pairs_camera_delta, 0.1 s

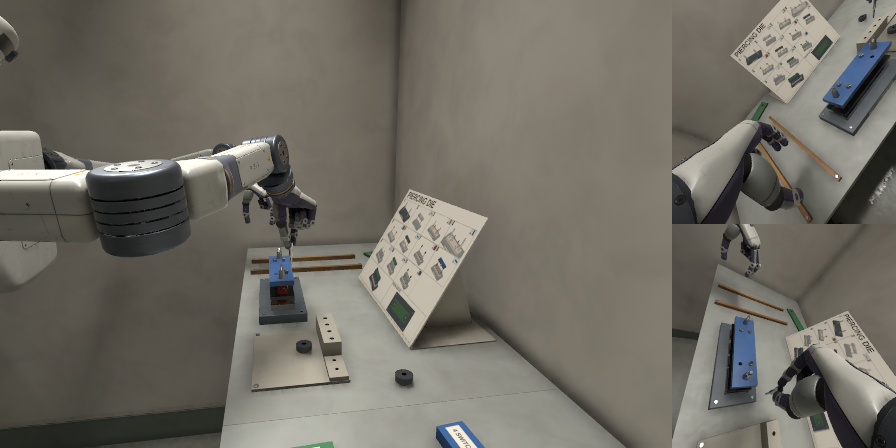R -99 37 907, 1 97 26, 40 -24 89, 0, tips 15 36 124, 16 57 125, 6 45 64, -10 42 58, -22 42 52. L -232 -13 1278, 0 98 21, -98 -4 18, 65, tips 15 -7 124, 23 -86 126, 7 -86 125, -10 -40 66, -21 -39 59. Base. Camera 1209, 0 -98 -22

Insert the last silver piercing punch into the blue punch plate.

R: position x=-33 y=-6 z=+53 rotation rx=+0.5 ry=-1.4 rz=-0.5 grip=-1 thumb thumb_x=+2 thumb_y=+6 thumb_z=-2 index index_x=+1 index_y=-5 index_z=-1 ring ring_x=+0 ring_y=+1 ring_z=+0 little little_x=+0 little_y=+0 little_z=+0 | L: position x=+0 y=+0 z=+0 grip=-1 thumb thumb_x=+0 thumb_y=+0 thumb_z=+0 index index_x=+0 index_y=+0 index_z=+0 middle middle_x=+0 middle_y=+0 middle_z=+0 ring ring_x=+0 ring_y=+0 ring_z=+0 little little_x=+0 little_y=+0 little_z=+0 | base forward=+0 left=+0 turn_left=+0.0
